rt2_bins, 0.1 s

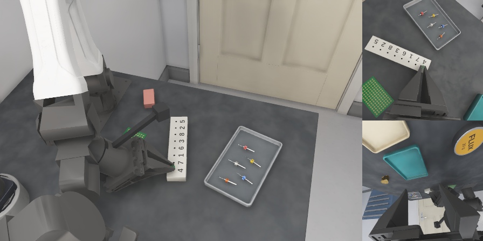R 266 -54 85, 12 55 -83, -99 16 -4, 75. L 286 163 36, 51 30 -81, 50 -87 -1, 7. Camera 445 -138 579, -25 59 -77, 94 33 -5

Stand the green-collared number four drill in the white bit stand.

0 128 128 128 128 128 128 0 128 128 128 128 128 128 255
